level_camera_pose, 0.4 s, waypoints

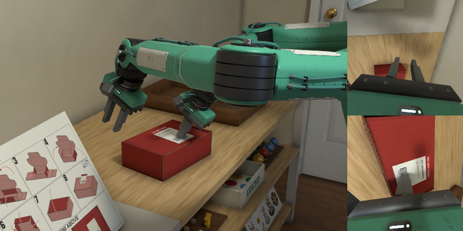R 35 572 1383, -36 89 29, -70 -46 55, 0. L -147 463 1190, -33 91 25, -72 -42 55, 30. Base. Camera 664, 1 35 94, 100 -2 0
R509643596464589529430454555000 L463616547467591525428458555030 B500500500

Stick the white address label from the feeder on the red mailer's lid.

R506639598465590527430456556000
